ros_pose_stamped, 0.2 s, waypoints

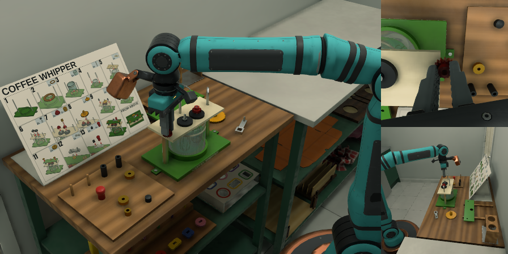R 460 444 172, 0 1 -100, -45 89 1, 15. Base. Camera -349 951 847, 66 -48 -58, -58 -81 0
pose: {position: {x: 0.4604, y: 0.4440, z: 0.1717}, orientation: {x: 0.231, y: -0.973, z: -0.003, w: 0.001}}
gripper: {position: 0.0148}
base: {forward: 0.0000, left: 0.0000, turn_left: 0.000}

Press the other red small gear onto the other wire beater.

pose: {position: {x: 0.4879, y: 0.3853, z: 0.1954}, orientation: {x: 0.231, y: -0.973, z: 0.000, w: 0.000}}
gripper: {position: 0.0076}
